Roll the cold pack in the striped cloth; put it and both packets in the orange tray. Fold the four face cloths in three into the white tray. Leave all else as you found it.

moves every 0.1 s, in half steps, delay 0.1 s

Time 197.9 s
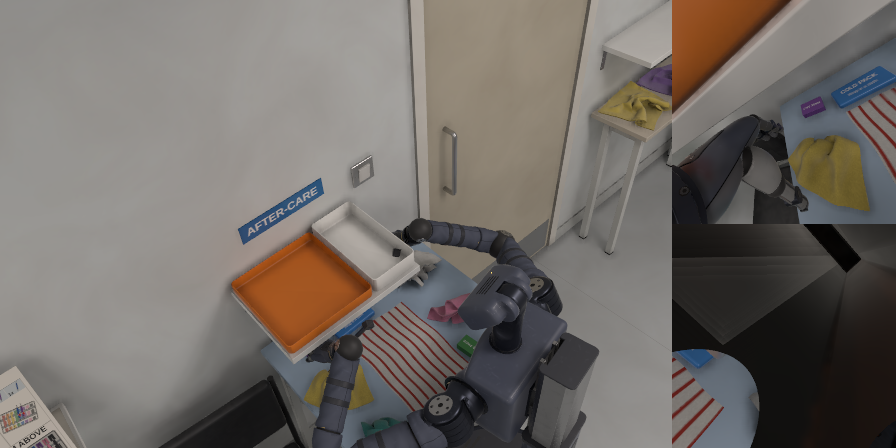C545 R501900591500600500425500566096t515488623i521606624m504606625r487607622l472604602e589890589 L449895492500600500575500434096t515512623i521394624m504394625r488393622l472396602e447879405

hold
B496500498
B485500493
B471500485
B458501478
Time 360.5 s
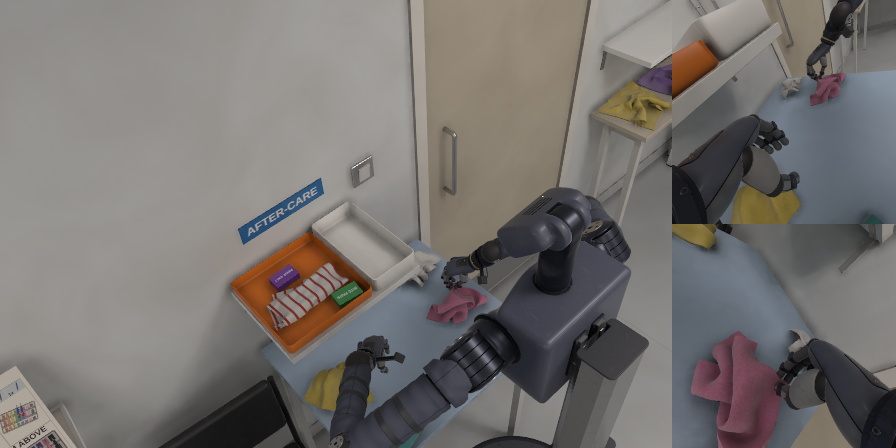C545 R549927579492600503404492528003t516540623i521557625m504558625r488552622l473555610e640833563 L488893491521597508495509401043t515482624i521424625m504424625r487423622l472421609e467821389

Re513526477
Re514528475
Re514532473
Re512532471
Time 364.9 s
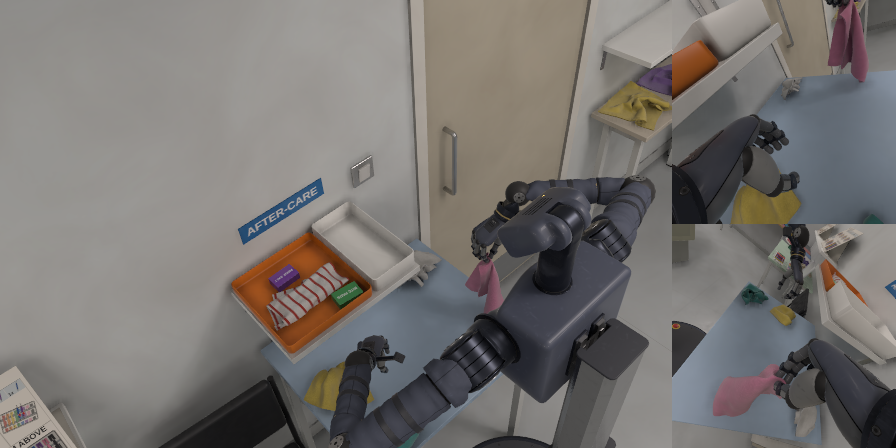C545 R572868559500600500411500455002t517540623i521557625m504556624r488552622l473555610e670814559 L488893491521597508495509401043t515482624i521424625m504424625r487423622l472421609e467821389

hold
hold
hold
hold
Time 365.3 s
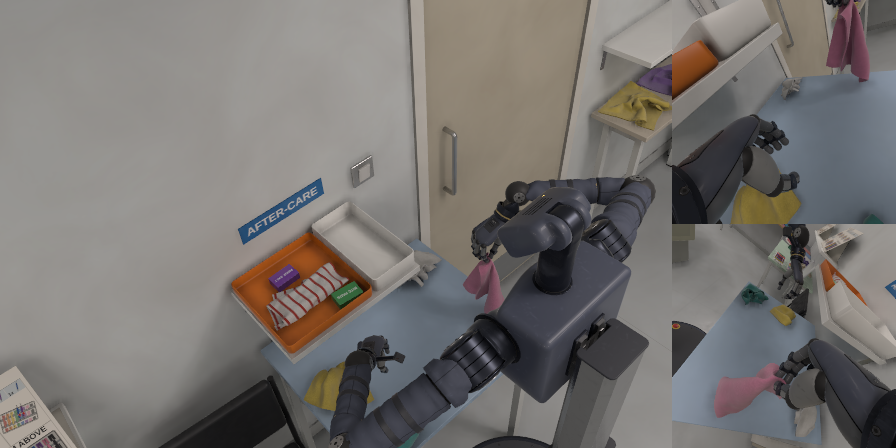C545 R572868559500600500411500455002t517540623i521557625m504556624r488552622l473555610e670814559 L488893491521597508495509401043t515482624i521424625m504424625r487423622l472421609e467821389

hold
hold
hold
hold
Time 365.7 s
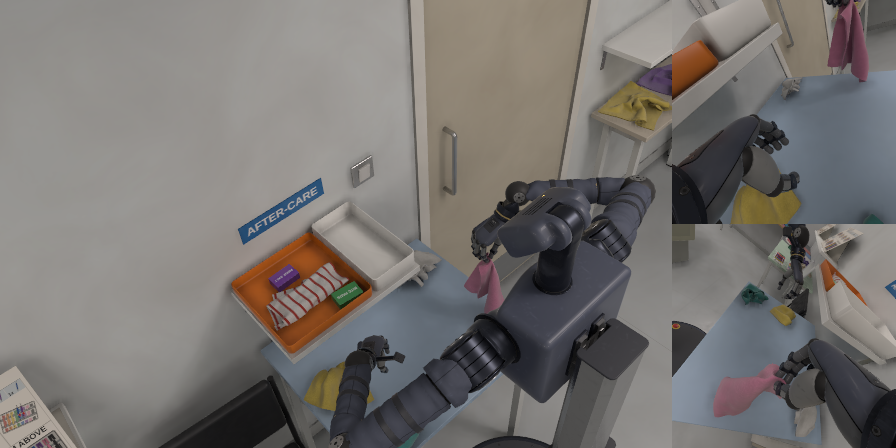C545 R572868559500600500411500455002t517540623i521557625m504556624r488552622l473555610e670814559 L488893491521597508495509401043t515482624i521424625m504424625r487423622l472421609e467821389

hold
hold
hold
hold
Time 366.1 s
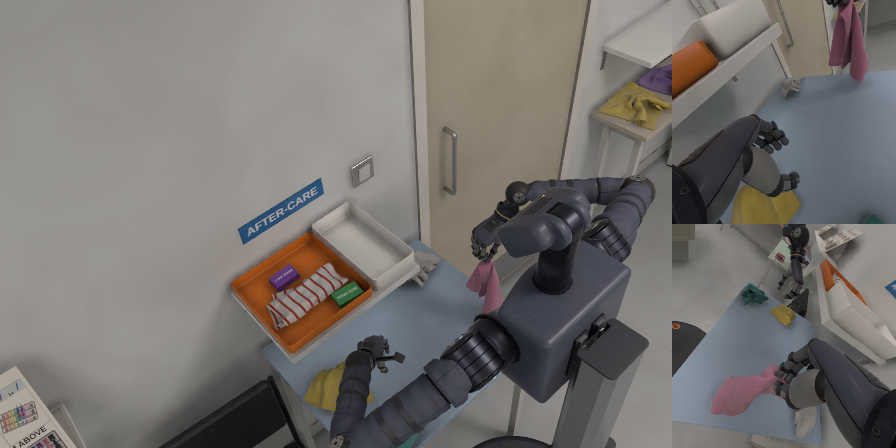C545 R572868559500600500411500455002t517540623i521557625m504556624r488552622l473555610e670814559 L488893491521597508495509401043t515482624i521424625m504424625r487423622l472421609e467821389

hold
hold
hold
hold
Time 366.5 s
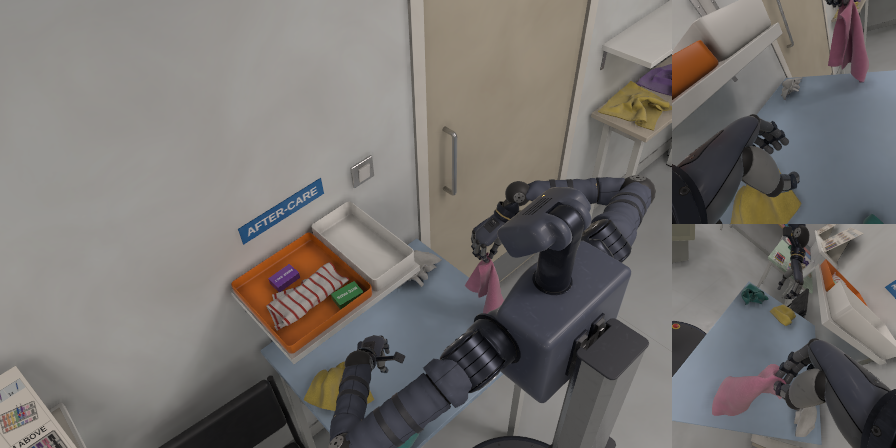C545 R572868559500600500411500455002t517540623i521557625m504556624r488552622l473555610e670814559 L488893491521597508495509401043t515482624i521424625m504424625r487423622l472421609e467821389

hold
hold
hold
hold
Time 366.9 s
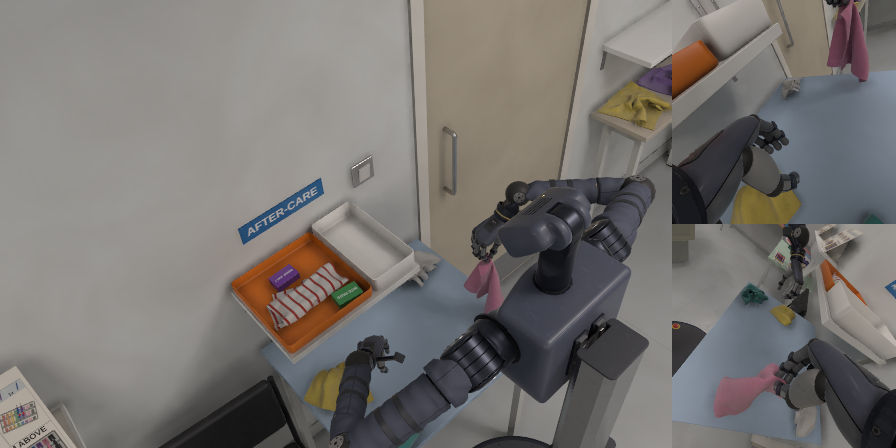C545 R572868559500600500411500455002t517540623i521557625m504556624r488552622l473555610e670814559 L488893491521597508495509401043t515482624i521424625m504424625r487423622l472421609e467821389

hold
hold
hold
hold
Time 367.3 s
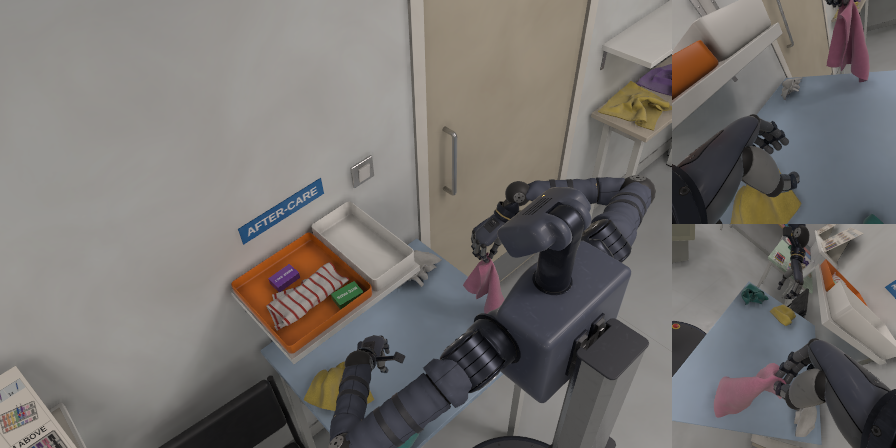C545 R572868559500600500411500455002t517540623i521557625m504556624r488552622l473555610e670814559 L488893491521597508495509401043t515482624i521424625m504424625r487423622l472421609e467821389

hold
hold
hold
hold
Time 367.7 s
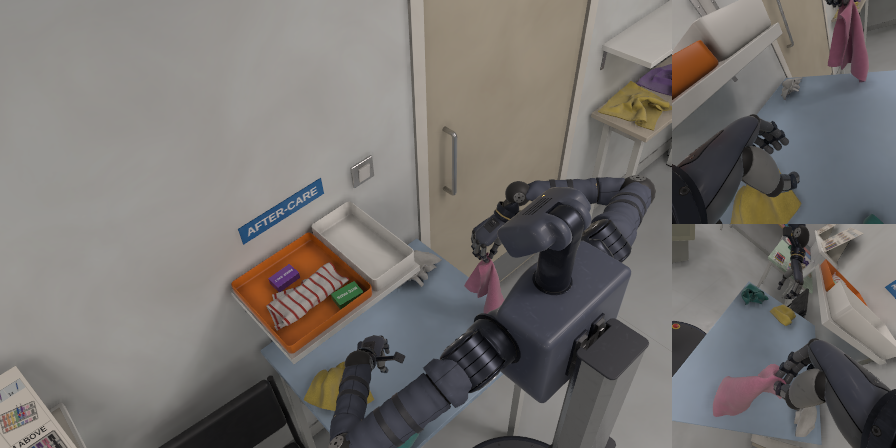C545 R572868559500600500411500455002t517540623i521557625m504556624r488552622l473555610e670814559 L488893491521597508495509401043t515482624i521424625m504424625r487423622l472421609e467821389

hold
hold
hold
hold
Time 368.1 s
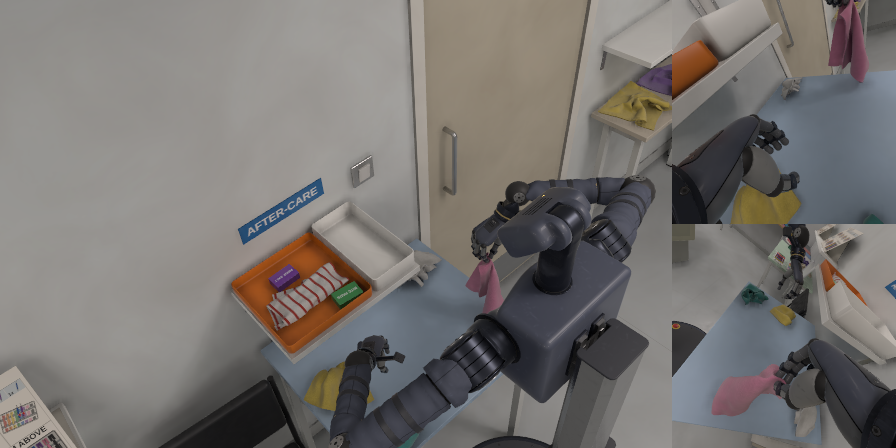C545 R572868559500600500411500455002t517540623i521557625m504556624r488552622l473555610e670814559 L488893491521597508495509401043t515482624i521424625m504424625r487423622l472421609e467821389

R491500489 L504500500500504502500
R481502477500498500500 L508502501498506504500
R466506460500496498500 L512504503498510506500
R453510449500496498500 L516508503498516506500
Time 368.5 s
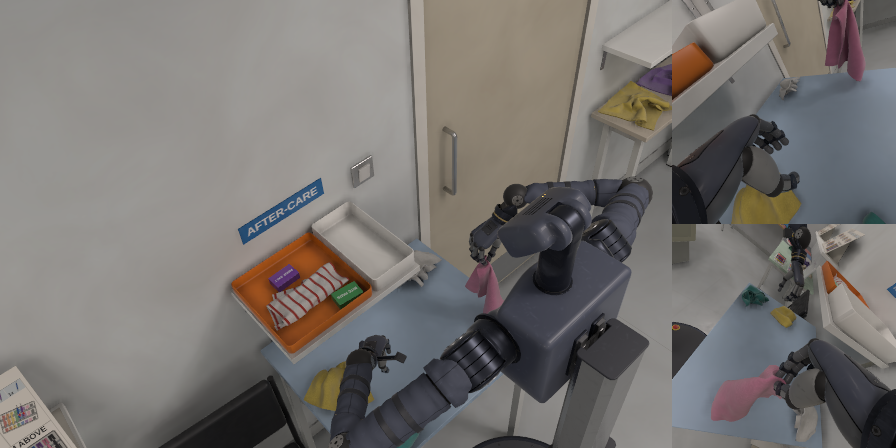C545 R570868556500600500411500454002t517540623i521557625m504556624r488552622l473555610e668815559 L489893491520598506492508401043t515482624i521424625m504424625r487423622l472421609e467821389

R449514451500496500500 L520510503497518508500
R454518459 L522510505497518508500
R460524471 L524510508499520508500
R463532484 L523510510500520506500
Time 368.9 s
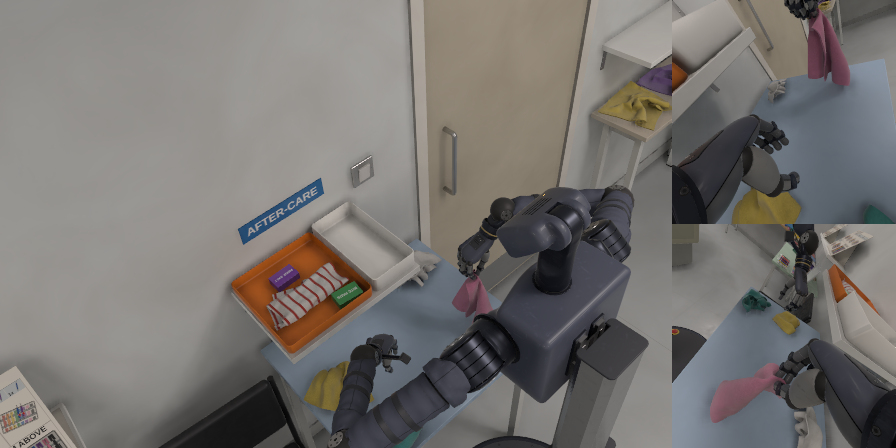C545 R559872546501600500412500452002t517540623i521557625m504556624r488552622l473555610e659824561 L493895492515599502478505403043t515482624i521424625m504424625r487423622l472421609e467824393

R462542498e462528504 L525512510500518506500
R457552509 L523514511500518506500
R453560519 L523516511502520506500
R450566523 L523516513502520504500t500501500m500499500r500499500
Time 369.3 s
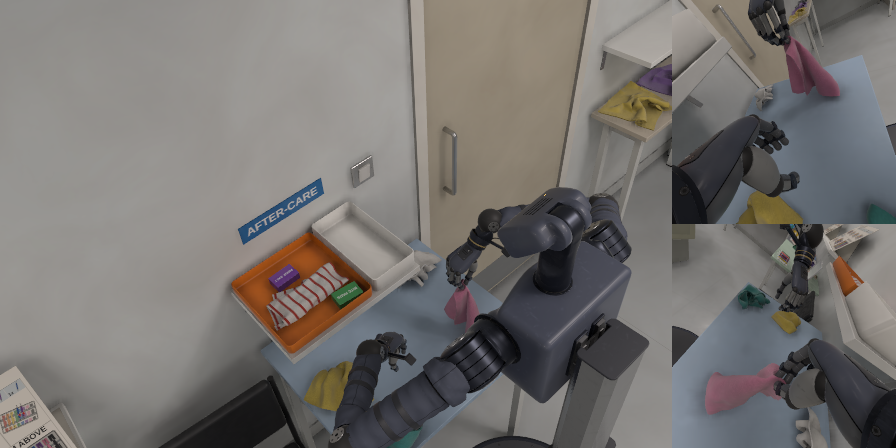C545 R550882546501600500412500452002t517540623i521557625m504556624r488552622l473555610e650831562 L498898494510599500464504407043t515482624i521424625m504424625r487423622l472421609e467828397

R452566529 L525516514502518504500
R454564531 L525516514502518504500
R458558533502498502500 L525518512502516504500
R462554534 L525518514502516504500
